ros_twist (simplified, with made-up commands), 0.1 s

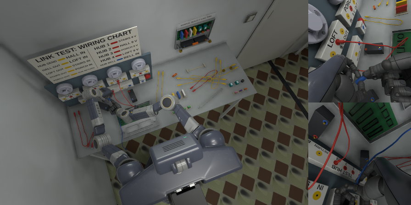R 610 231 187, 96 29 -3, -10 25 -96, 0, tips 15 37 124, 16 54 126, 7 45 63, -10 42 57, -22 41 52. L 635 248 181, -15 10 -98, -63 76 17, 2, tips 19 -33 107, 19 -57 108, 7 -45 63, -10 -43 55, -22 -42 51. Base. Camera 21 84 1474, 34 -10 -93, -34 -94 -3

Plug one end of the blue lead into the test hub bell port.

right_twist: {linear: {x: 0.000, y: 0.000, z: 0.000}, angular: {x: 0.00, y: 0.00, z: 0.00}}
right_gripper: {position: 0.000}
right_thumb: {thumb_x: 0.000, thumb_y: 0.000, thumb_z: 0.000}
right_index: {index_x: 0.000, index_y: 0.000, index_z: 0.000}
right_middle: {middle_x: 0.000, middle_y: 0.000, middle_z: 0.000}
right_ring: {ring_x: 0.000, ring_y: 0.000, ring_z: 0.000}
right_little: {little_x: 0.000, little_y: 0.000, little_z: 0.000}
left_twist: {linear: {x: 0.000, y: 0.000, z: 0.000}, angular: {x: 0.00, y: 0.00, z: 0.00}}
left_gripper: {position: 0.010}
left_thumb: {thumb_x: 0.000, thumb_y: 0.025, thumb_z: -0.010}
left_index: {index_x: -0.009, index_y: -0.040, index_z: -0.001}
left_middle: {middle_x: 0.000, middle_y: 0.001, middle_z: 0.010}
left_ring: {ring_x: 0.001, ring_y: 0.003, ring_z: 0.013}
left_little: {little_x: 0.000, little_y: 0.000, little_z: 0.000}
cmd_vel: {linear: {x: 0.000, y: 0.000}, angular: {z: 0.00}}
